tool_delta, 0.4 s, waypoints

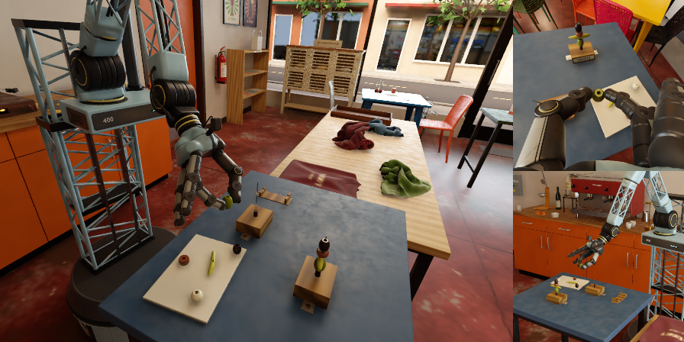R -50 329 502, 52 65 -55, -71 -3 -71, 19, tips 0 -22 176, 30 113 167, 0 20 178, -30 106 171. Camera 472, 3 46 89, 100 -6 0

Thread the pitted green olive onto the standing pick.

R515421465510500492485t500504499i500501499m500493498r500500500
